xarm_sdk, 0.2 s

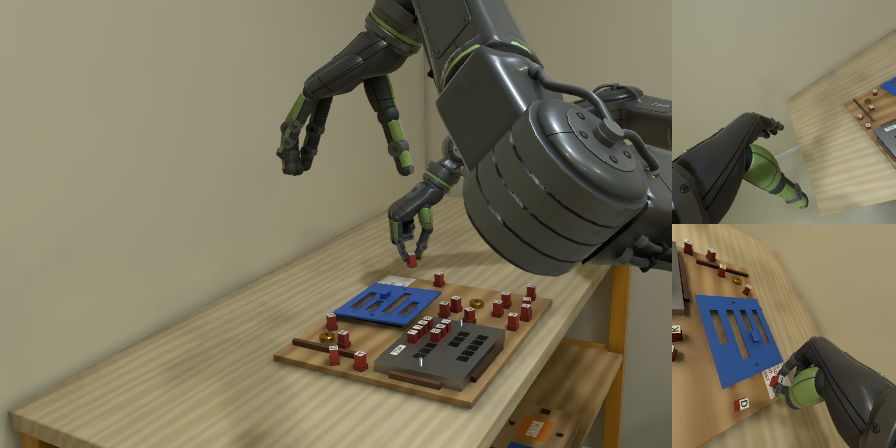R 568 -306 76, 1 1 -100, 82 58 1, 1, tips 15 34 124, 16 57 126, 6 44 68, -10 40 60, -21 40 55. L 443 252 369, 0 0 -100, -100 0 0, 96, tips 15 12 123, 21 -106 124, 4 -106 125, -13 -107 122, -28 -104 102. Base. Camera 147 936 515, 40 -87 -27, -91 -41 -5
right.set_servo_cartesian([568.4, -306.2, 75.7, 179.4, 0.0, 125.3])
right.set_gripper_position(10)
right.move_thumb(14.9, 34.2, 124.1)
right.move_index(16.1, 57.1, 125.9)
right.move_middle(6.3, 43.6, 68.1)
right.move_ring(-9.6, 40.3, 60.3)
right.move_little(-21.0, 39.5, 54.5)
left.set_servo_cartesian([442.6, 252.3, 369.2, 179.8, 0.1, -90.0])
left.set_gripper_position(850)
left.move_thumb(15.0, 12.0, 123.1)
left.move_index(21.1, -105.6, 124.2)
left.move_middle(4.0, -106.2, 125.3)
left.move_ring(-12.6, -106.9, 121.5)
left.move_little(-28.2, -104.4, 102.2)
base.move(0.0, 0.0, 0.0)

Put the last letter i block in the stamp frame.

right.set_servo_cartesian([552.8, -271.8, 87.4, 177.7, -1.6, 120.3])
right.set_gripper_position(0)
right.move_thumb(16.1, 46.2, 120.6)
right.move_index(17.9, 45.1, 121.8)
right.move_middle(6.3, 43.5, 65.5)
right.move_ring(-9.6, 40.9, 57.6)
right.move_little(-20.8, 39.7, 53.2)
left.set_servo_cartesian([442.4, 252.6, 369.4, 179.9, 0.0, -90.0])
